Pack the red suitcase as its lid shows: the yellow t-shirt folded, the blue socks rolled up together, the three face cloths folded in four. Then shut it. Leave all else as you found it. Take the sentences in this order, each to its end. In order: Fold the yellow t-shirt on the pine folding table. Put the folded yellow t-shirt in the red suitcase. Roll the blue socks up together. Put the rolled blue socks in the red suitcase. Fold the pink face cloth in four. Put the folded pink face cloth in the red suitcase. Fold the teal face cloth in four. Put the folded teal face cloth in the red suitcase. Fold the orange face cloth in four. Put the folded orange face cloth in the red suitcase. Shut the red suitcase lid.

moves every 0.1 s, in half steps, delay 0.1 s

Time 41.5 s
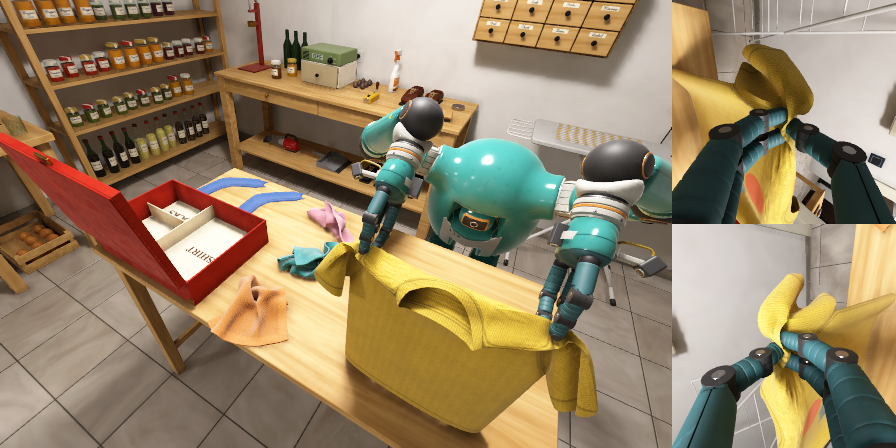C538 R518588347463567436534574558000t500492645i512503646m488504647e531588448 L579585313463567435467425442000t500509646i512496647m488496646e662577380

R512540526506500496500 L516542523509500495500
R517538530507500494500 L519538531507500494500
R519538531509500495500 L520536533506500496500
R519536531508500497500 L520536533508500497500
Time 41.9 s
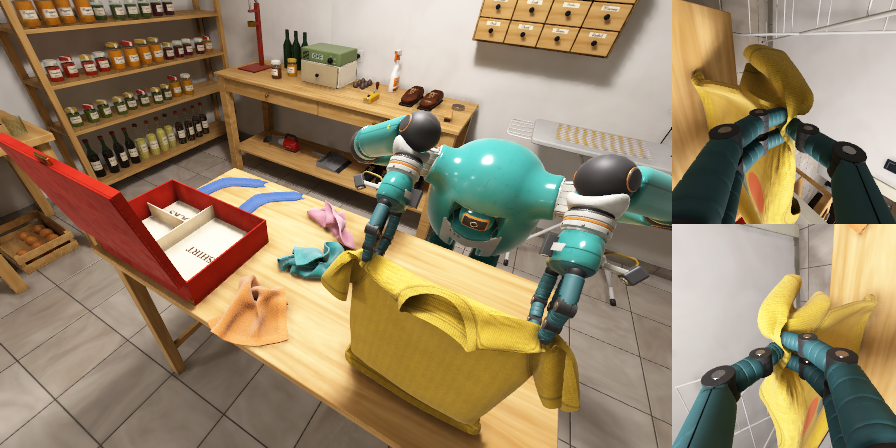C538 R521596352465571439536570561000t500492645i512503646m488504647e525591451 L582594317465571439465430438000t500509646i512496647m488496646e668579377

R517536530509500495500 L518536533509500495500
R517536530507500494500 L516536532509500495500
R517536530509500495500 L515536529509500495500
R517536530509500495500 L518536528509500495500
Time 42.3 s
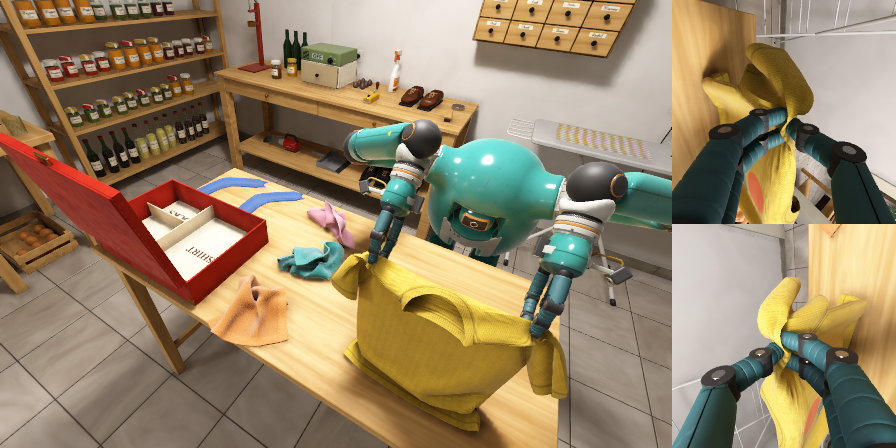C538 R525604359467575443538566565000t500492645i512503646m488504647e521594455 L586602325467575442463434435000t500509646i512496647m488496646e674580376

R517534530509500495500 L518536528509500495500
R515536529509500495500 L517534530509500495500
R517534530509500495500 L516534532509500495500e520500500
R517534530507500494500 L519534531509500495500
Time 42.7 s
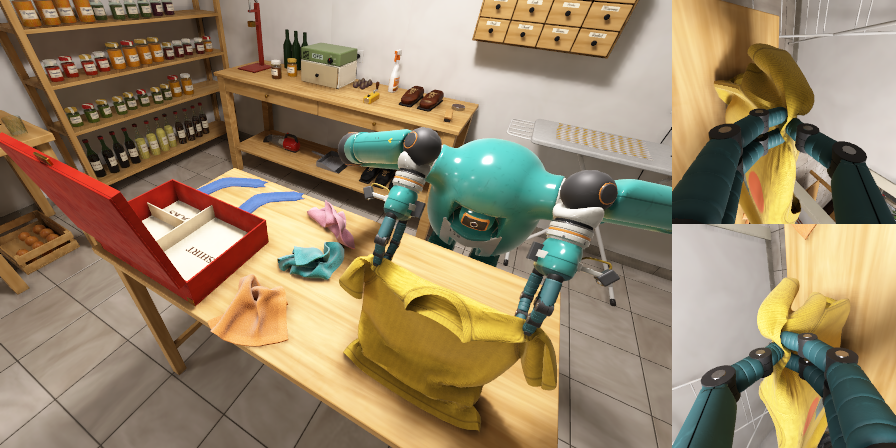C538 R529612366470579447540561569000t500492645i512503646m488504647e518597457 L590610331470579447461439431000t500509646i512496647m488496646e679581374

R517534530507500494500 L519534531507500494500
R517534530509500495500 L517534530507500494500
R517534530509500495500 L517534530509500495500
R517534530509500495500e489506515 L519534531509500495500
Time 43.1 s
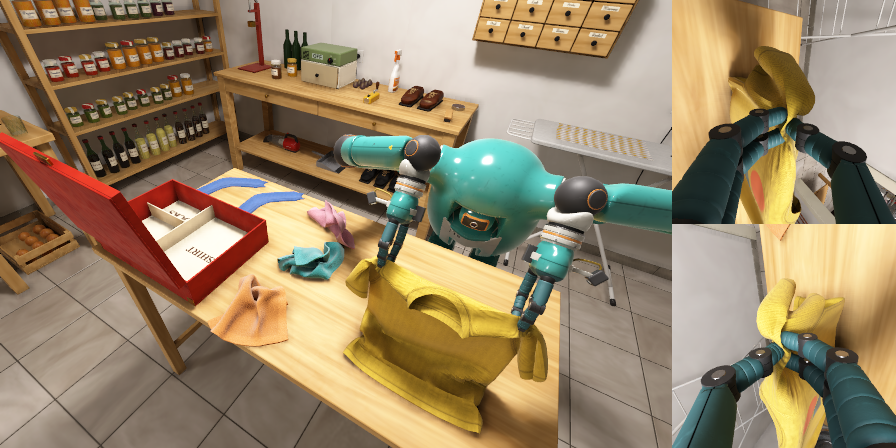C538 R533620372473583452542555572000t500492645i512503646m488504647e515600460 L594617338473583451459444428000t500509646i512496647m488496646e682582374

R519534531509500495500e489506515 L519534531508500497500
R519534531508500497500e490508513 L518534533508500497500
R517534530508500497500 L516534532509500495500
R517534530509500495500 L517534530509500495500
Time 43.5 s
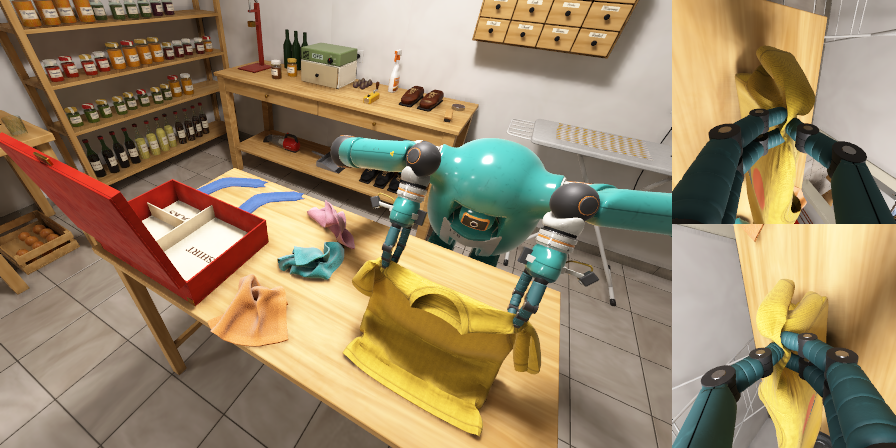C538 R537627379475587457543550575000t500492645i512503646m488504647e512601463 L597625345475586456458450425000t500509646i512496647m488496646e686583373

R517534530507500494500 L517534530509500495500
R517534530507500494500 L519534531509500495500
R517534530509500495500 L518534533509500495500
R519534531509500495500 L518534533509500495500
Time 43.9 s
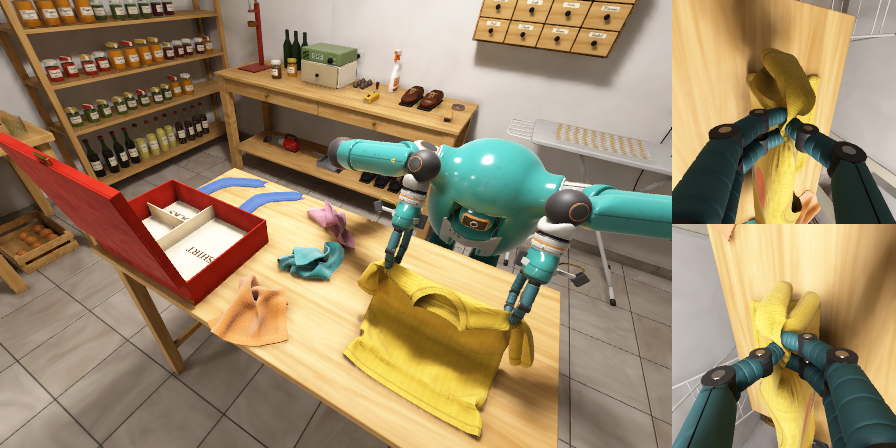C538 R541634386478590461545544577000t500492645i512503646m488504647e510604465 L601632351478590462456456422000t500509646i512496647m488496646e688585373

R519534531509500495500 L519534531507500494500
R516534532509500495500 L517534530507500494500
R517534530509500495500 L517534530509500495500
R517534530509500495500 L517534530509500495500
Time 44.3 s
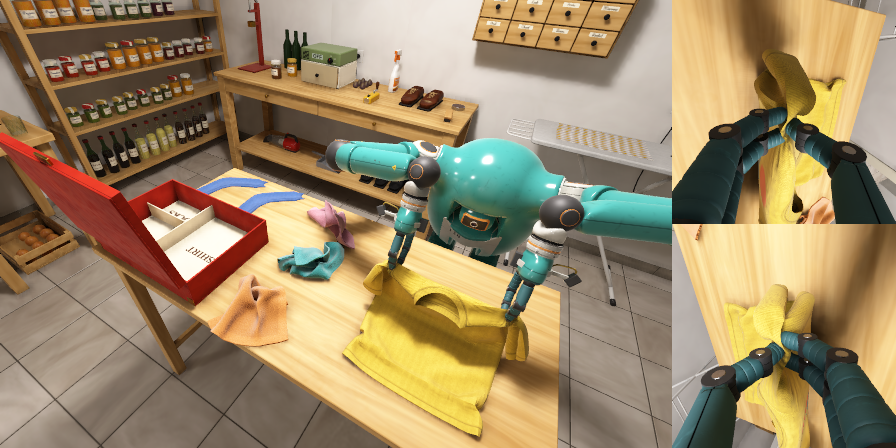C538 R545642393481593467546538580000t500492645i512503646m488504647e509607467 L605640358481592467455462420000t500509646i512496647m488496646e690587372

R517534530509500495500 L519534531509500495500e506502501
R517534530509500495500 L519534531509500495500
R517534530509500495500 L517532530509500495500
R519534531507500494500e497506507 L519534531509500495500
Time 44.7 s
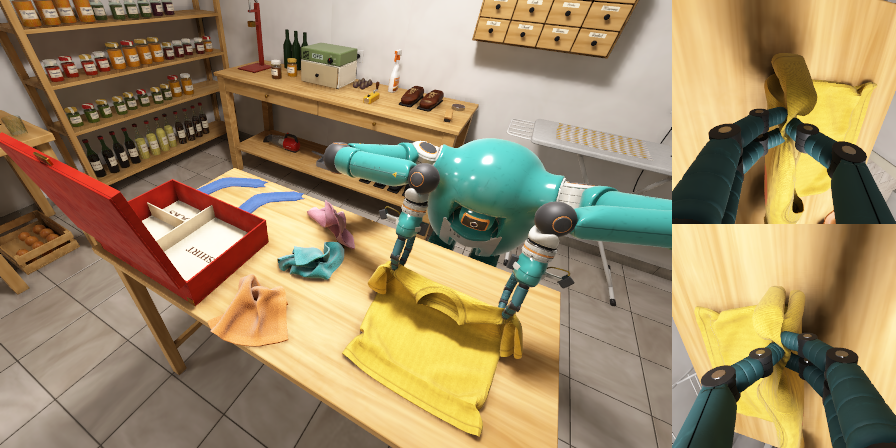C538 R549649399485595473547531582000t500492645i512503646m488504647e508609468 L609647365484595472453468417000t500509646i512496647m488496646e692588372

R519534531507500494500e496504509 L518534533509500495500
R516534532509500495500 L518534533508500497500
R516534532509500495500 L518534533509500495500
R519532531509500495500 L519532531509500495500
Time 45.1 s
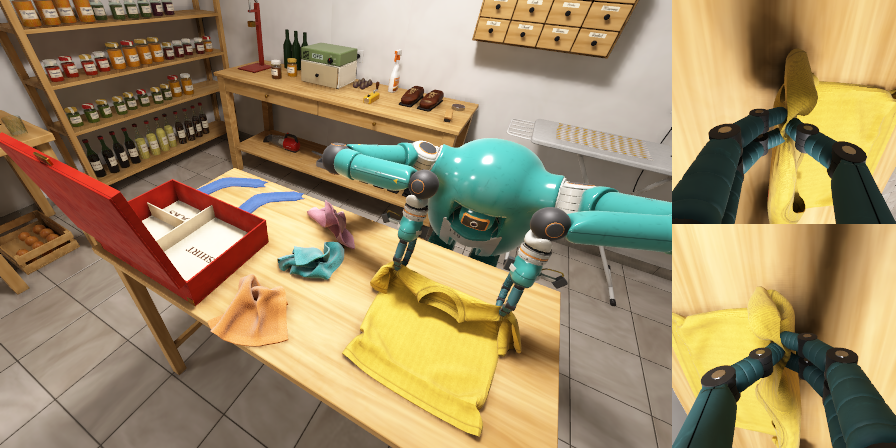C538 R553657406488597478548525584000t500492645i512503646m488504647e506611470 L613655372487597478453475416000t500509646i512496647m488496646e693590371

R519532531509500495500 L519532531507500494500
R518532533509500495500 L519532531507500494500
R518532533508500497500 L518530533509502495500
R514526526506500496500 L516524527508500497500
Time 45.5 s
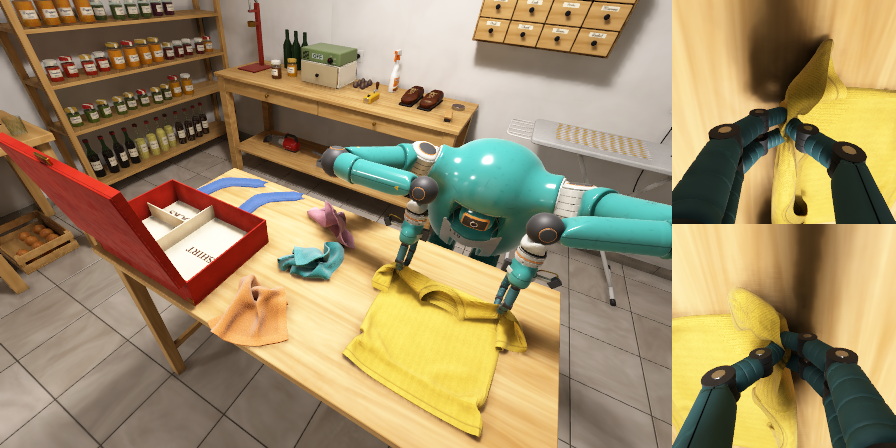C538 R557665414492598485549517585000t500492645i512503646m488504647e505615471 L617663380491598484452482414000t500509646i512496647m488496646e694593370

R511518518504500495500 L511518518505500498500
L507510510
R501502503 L501504503501500498500
L500500500
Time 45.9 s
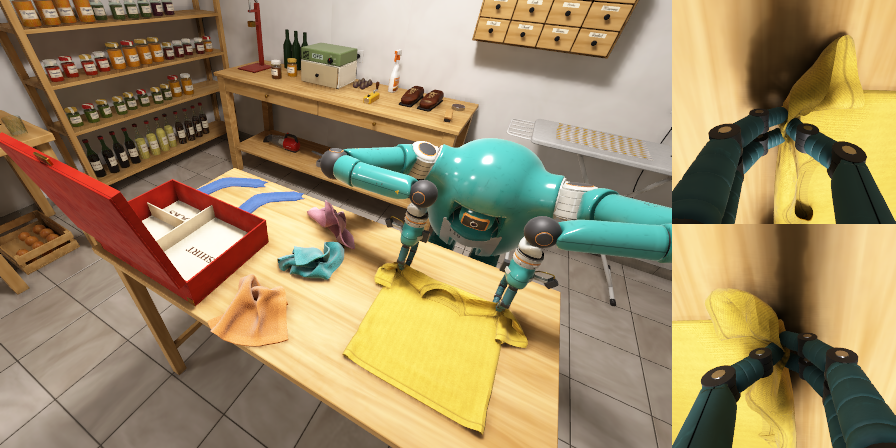C538 R559668418494599487550514586000t500492645i512503646m488504647e505616471 L619666383492599488451485414000t500509646i512496647m488496646e694594370

hold
R500500500502500501500
R501502503504500500500 L501502503503500499500
R502506505505500498500 L504504506506500496500
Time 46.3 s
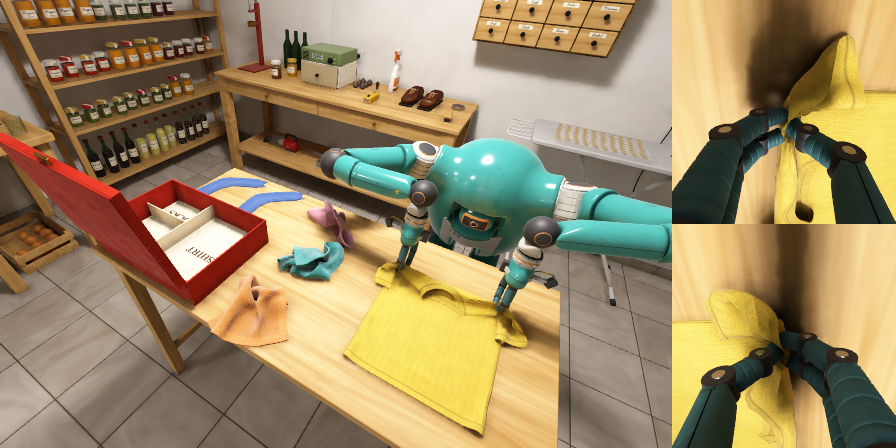C538 R559668418494599488550514586000t500492645i512503646m488504647e505616471 L619666383493599488451486414000t500509646i512496647m488496646e694594369

R505508509509500495500 L506508507509500495500
R506508511510500493500 L507508510511500494500
R506510511511500494500 L508508511511500494500
R504510511511500494500 L508508511510500493500e496500500
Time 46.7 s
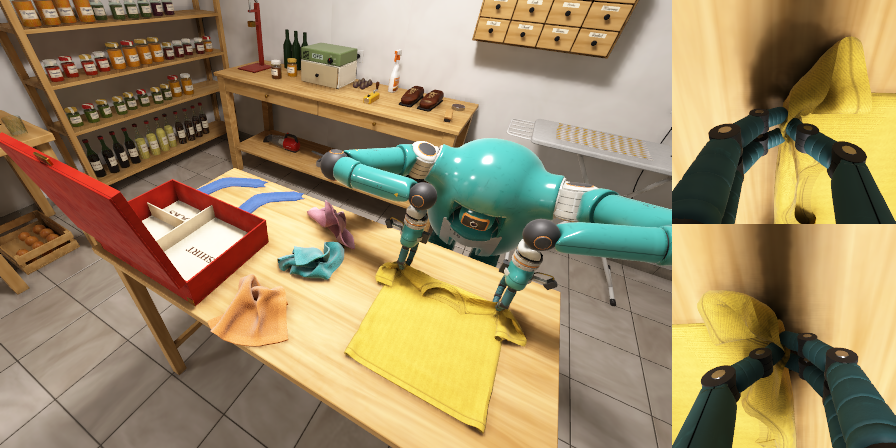C538 R560669420496600493550507586000t500492645i512503646m488504647e505617471 L620667385496600494451493413000t500509646i512496647m488496646e693595369

R506510511511498494500 L508510511510500493500e496498500
R506510511511498494500 L506510511511500494500
R505508509509500495500 L505508509509500495500
R501506507506500496500 L505506504506500496500
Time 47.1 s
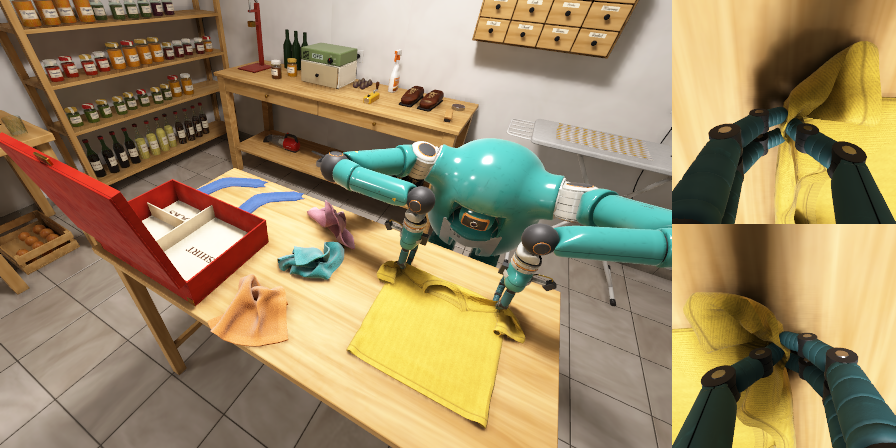C538 R561671422501600502549498587000t500492645i512503646m488504647e505619470 L622669387501600502451502413000t500509646i512496647m488496646e693595369

L503502504504500497500
R499502502 L502502501
hold
hold
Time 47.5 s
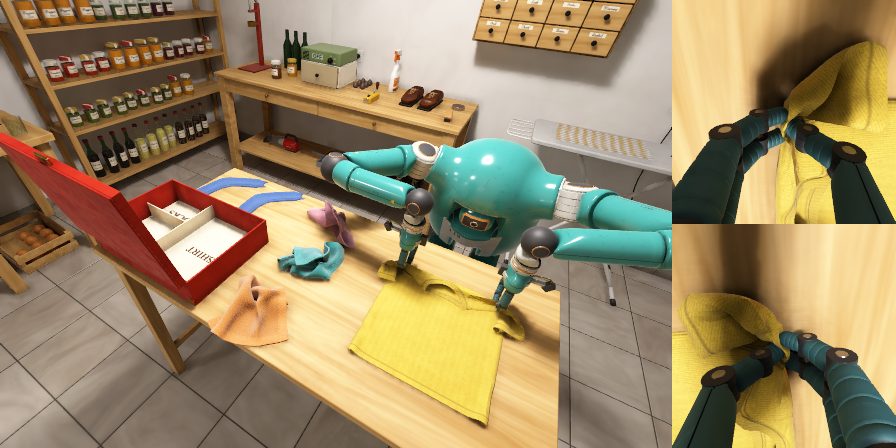C538 R562672423502600504549495587000t500492645i512503646m488504647e505619470 L623670388503600504451505413000t500509646i512496647m488496646e692596369

L500500500
hold
hold
hold
L500502500
hold
hold
L500502500
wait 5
R501500503t500523487i500484491m500482490 L502502501t500475486i500518490m500517491
Rt500508494i500498496m500496495 L503502504t500490493i500504495m500503496
R502500505t500491499i500514500m500513499 L505500504t500509499i500487500m500487500
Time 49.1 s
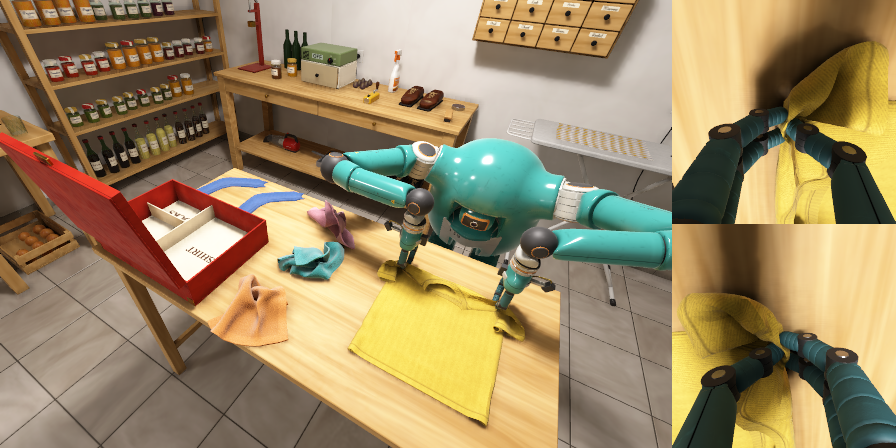C538 R562672423502600504549495587000t500492645i512503646m488504646e505619470 L623671389503600504451505413000t500508645i512495646m488495646e692596368

Rt500484501i500519501m500518500 L503500504t500516500i500482500m500482500
R503500504t500482502i500520501m500519501 L503500504t500518501i500481501m500482501
R503500504i500511501m500511501 L503500504t500510501i500490501m500490501
R503500504t500496500i500504500m500504500 L503500504t500503500i500497500m500497500
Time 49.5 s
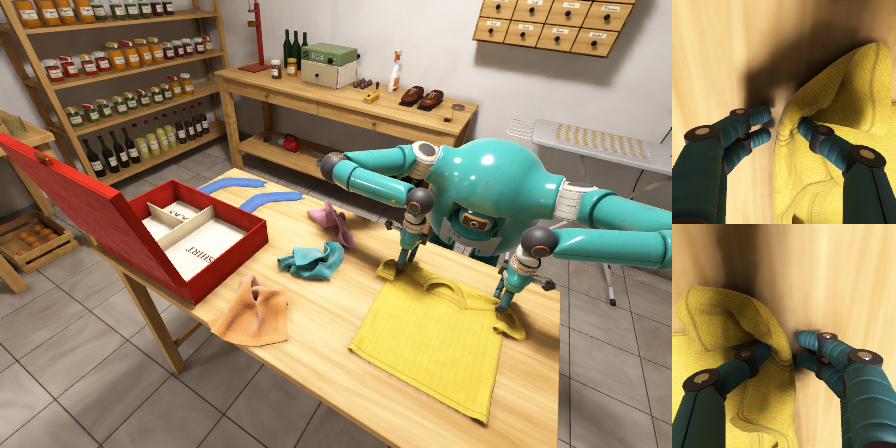C538 R562672424502600504549495587028t500477645i512522646m488522646e505619470 L624671389503600504451505413029t500524645i512478646m488478646e692596369

R503500504t500501500 L503500504
Ri500499500m500499500 Lt500499500
Rt500501500
hold
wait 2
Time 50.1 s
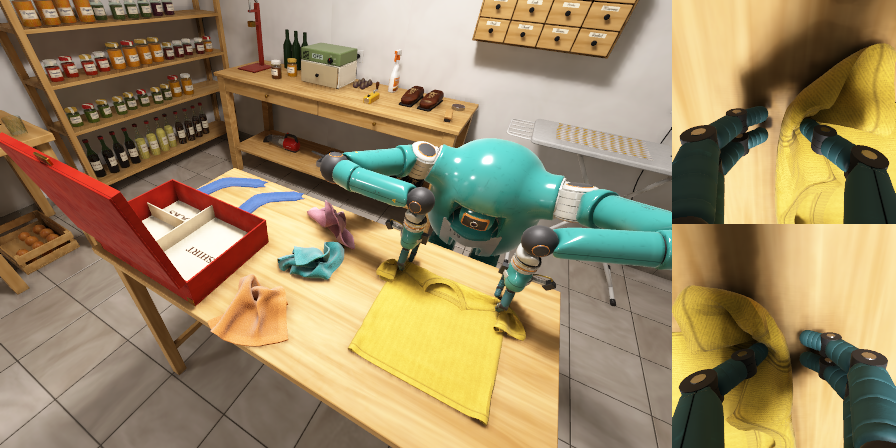C538 R563672425502600504549495587030t500476645i512523646m488523646e505619471 L624671390503600504451505413030t500524645i512477646m488477646e693596369

R503500508 L504500506
R507500514 L507500514
R510500516 L508500517
R510500516 L508500515
R508500515 L508500515
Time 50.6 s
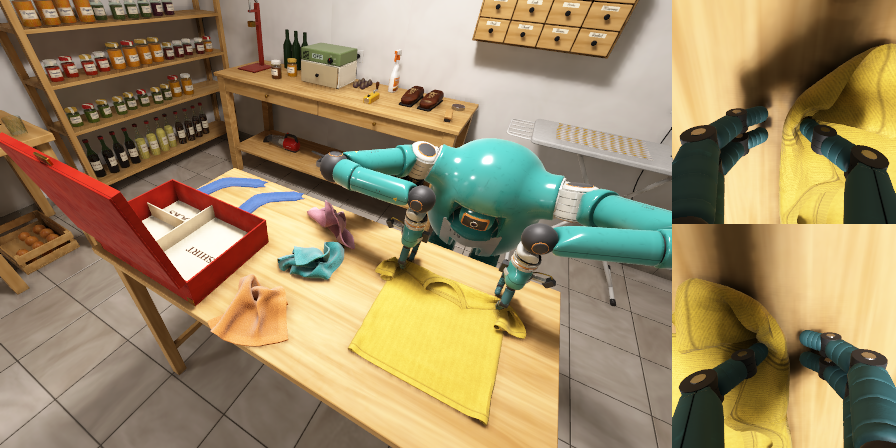C538 R564672427502600504549495587030t500476645i512523646m488523646e505619471 L625671392503600504451505413030t500524645i512477646m488477646e693596369

R508500515 L510500516
R508500515 L510500516
R508500515 L508500515
R508500515 L508500515
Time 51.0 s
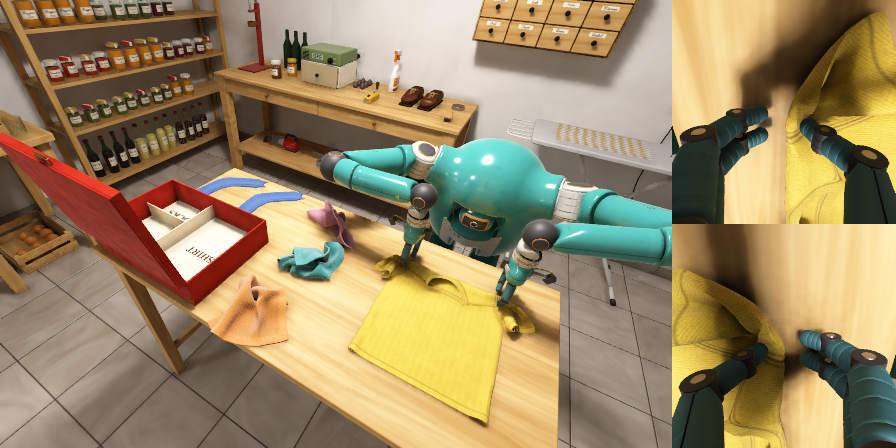C538 R566672430502600504549495587030t500476645i512523646m488523646e505619472 L627671395502600504451505413030t500524645i512477646m488477646e694596369

R508500515 L508500515
hold
hold
R500502500
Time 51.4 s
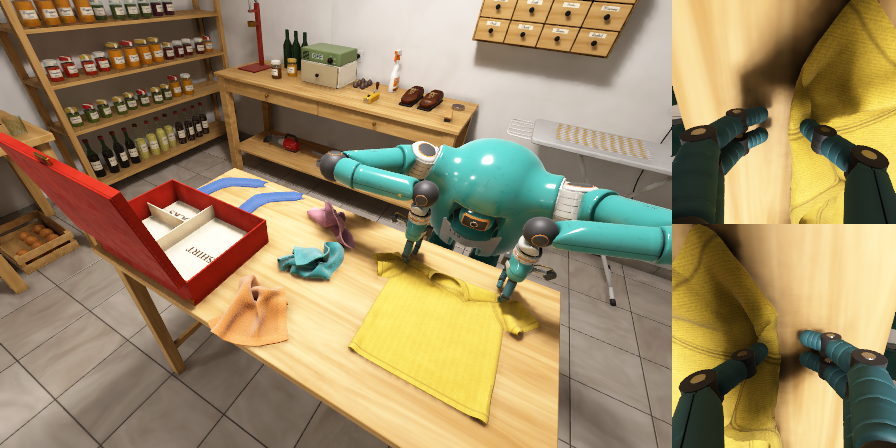C538 R567672433502600504549495587030t500476645i512523646m488523646e505619472 L629671398502600504451505413030t500524645i512477646m488477646e695595369

L500500500
hold
hold
R504500506 L504500506
R507500514 L508500512
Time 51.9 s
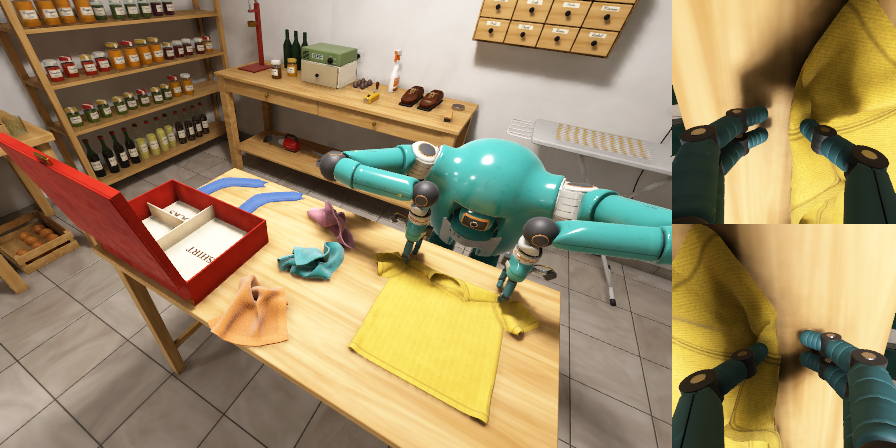C538 R567672433502600504549495587030t500476645i512523646m488523646e505619472 L629671398503600504451505413030t500524645i512477646m488477646e695595369

R508500517 L510500516
R508502517 L510502516
R508502517 L510502516
R508502517502500501500t500501500 L510500516
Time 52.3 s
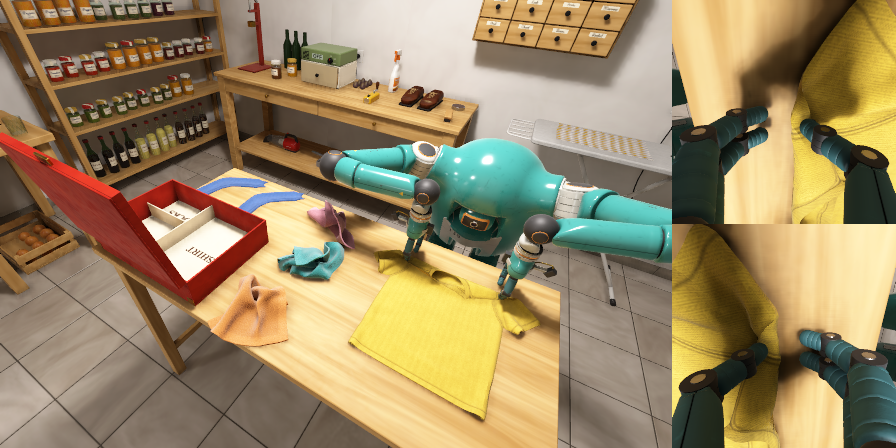C538 R569672436502600504549495587030t500476645i512523646m488523646e504619473 L631671401502600504451505413030t500524645i512477646m488477646e696595369

R508500515 L508500515
R510500516503500499500 L510502516503500499500
R509502518 L510502516e501494503
R508502517503502499500 L508500515503500499500
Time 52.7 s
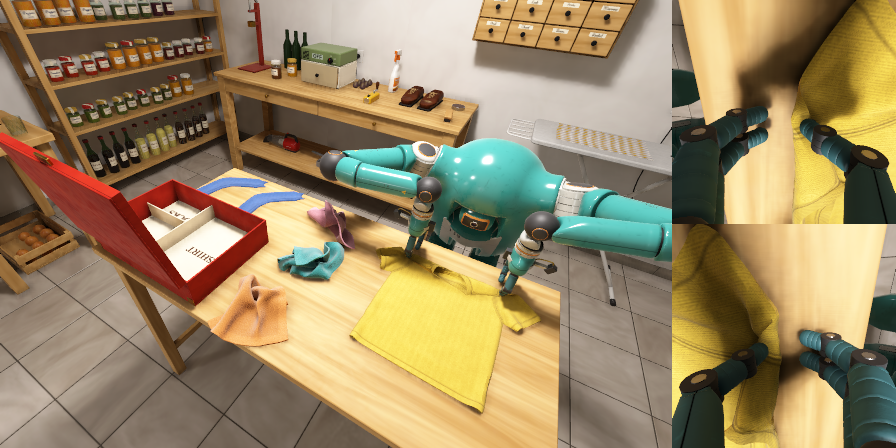C538 R571672440502600505549494587029t500476645i512523646m488523646e504618472 L633671404503600505451505413030t500524645i512477646m488477646e696595370

R508500517504502497500 L508500515503500499500
R508500515 L510500516504500497500
R508502515503500499500 L510500516
R508502515503500499500 L508502515503502499500
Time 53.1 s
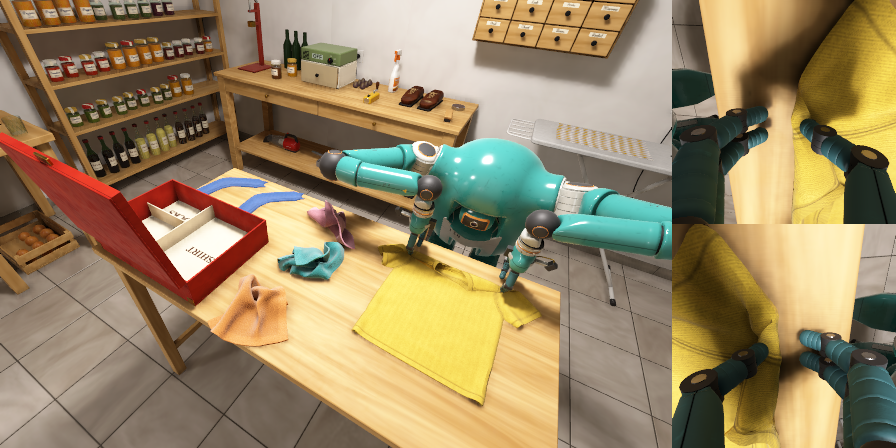C538 R573672443504600507550492586029t500476645i512523646m488523646e504618473 L635671408504600507451508413030t500524645i512477646m488477646e696594370

L505502509
hold
hold
Rt500500501
hold
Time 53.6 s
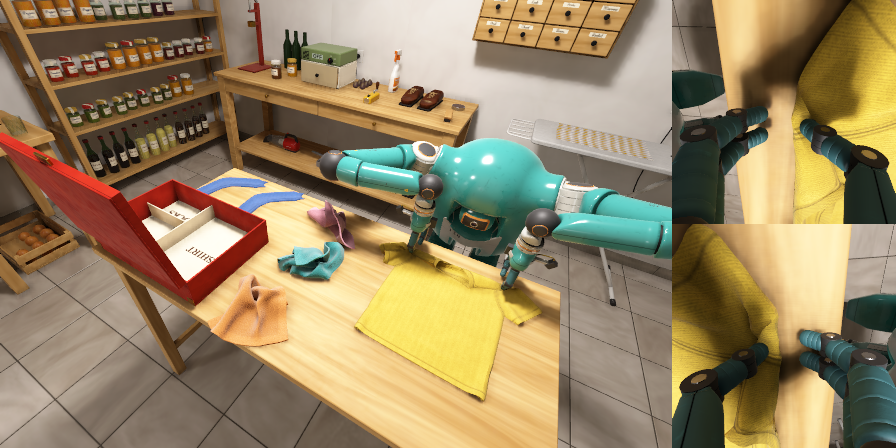C538 R574672445504600508550491586029t500476645i512523646m488523646e504618473 L636671410504600508450509414030t500524645i512477646m488477646e697594370

R501500503 L501500503e497486505
R505494504500498500500t500499500e503536488 L500494509501502498500e486446520
R506488507501498498500e507580479 L502486510501500498500e482404544
R503480508501502498500e514600475 L501476503498500499500e490392559
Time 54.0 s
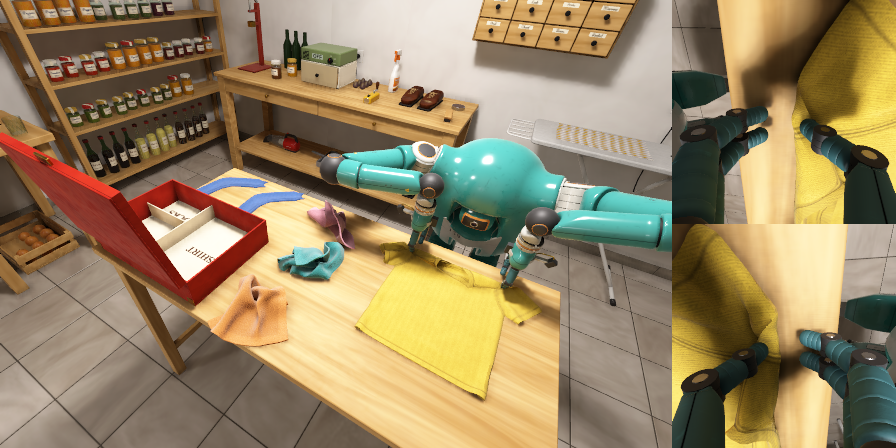C538 R574671446504600508549491587030t500476646i512523646m488523646e504621472 L636670411505600508449509414030t500524645i512477646m488477646e695589372

R497470505497508501500e521586470 L501466498495504502500e503412554
R496462503494512504500e516538474 L502460496494510504500e514452537
R496460498496514505500e502478490 L503460495496514505500e526488514
R492458494496514505500e492440503 L500458491496514505500e530510501
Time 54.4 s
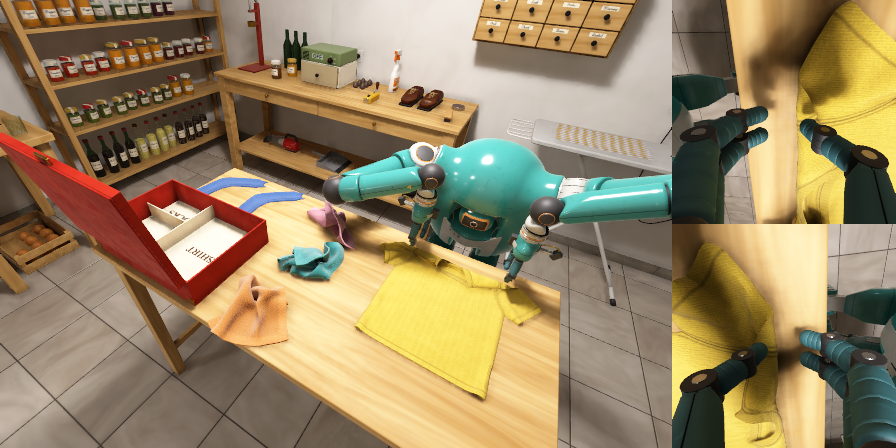C538 R574664447504600505555494583030t500476646i512523646m488523646e508637467 L636663411503600505446506416030t500524645i512477646m488477646e695572382

R488456488496512505500e490430513 L499458484494512504500e530516496
R488460488494512504500e491434515 L498462481495512502500e527518495
R488468488496510503500e493444519 L496468480496510503500e520514496
R490480489497506501500e494460517 L496480485497506501500e513510495
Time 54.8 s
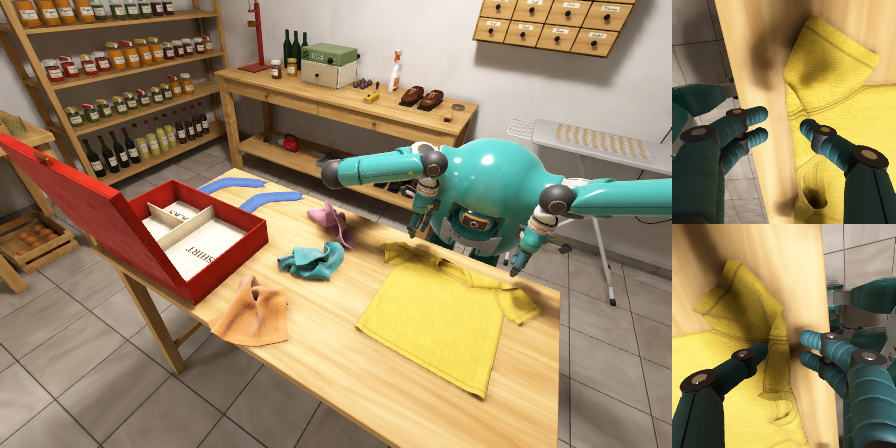C538 R571656444501600501563499578030t500476646i512523646m488523646e506624469 L636654407501600501438501422030t500524645i512477646m488477646e702574382

R494490493 Le505504498
L501498498
L500498500500500500500
L500500500
